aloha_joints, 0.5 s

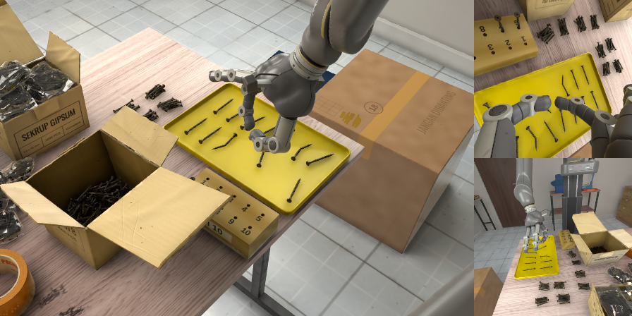R joints 35 68 9 89 40 28 -73, 646 -182 819, 32 32 -89, 94 -22 26, 5, tips 0 -15 157, 30 124 157, 0 13 160, -30 124 157. Torso joints 912. Camera 107 292 1487, 54 -44 -72, -61 -79 4
[0.615, 1.183, 0.155, 1.553, 0.694, 0.497, -1.271, 0.03, 0.000, -0.015, 0.157, 0.030, 0.124, 0.157, 0.000, 0.013, 0.160, -0.030, 0.124, 0.157, 0.912]

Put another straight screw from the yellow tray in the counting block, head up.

[0.274, 1.219, -0.192, 1.402, 0.518, 0.524, -1.010, 0.04, 0.000, -0.016, 0.158, 0.030, 0.124, 0.157, 0.000, 0.013, 0.160, -0.030, 0.124, 0.158, 0.912]
